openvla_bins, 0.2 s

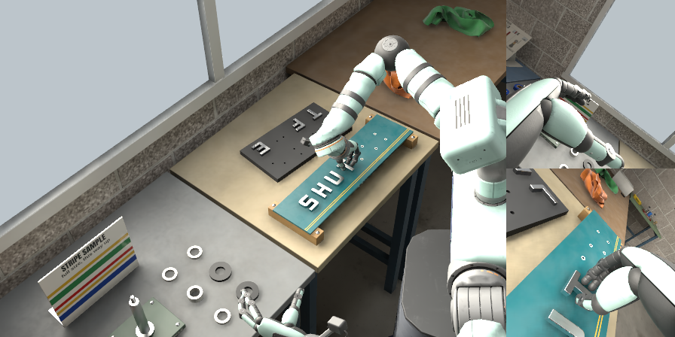R 265 -11 1706, 9 68 73, 71 -56 43, 14, tips 11 27 104, 17 53 105, 3 54 105. L 34 224 1065, -3 -60 80, 100 -5 0, 81, tips 13 10 103, 18 -89 104, 3 -89 105. Base. Camera 1292, -7 -69 -72

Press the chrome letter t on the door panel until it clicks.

129 124 126 128 128 128 52 128 127 128 128 128 128 128 128 128 128 128 128 128 128 128 255 128 128 128 128 128 128 128 128 128 128 128 128
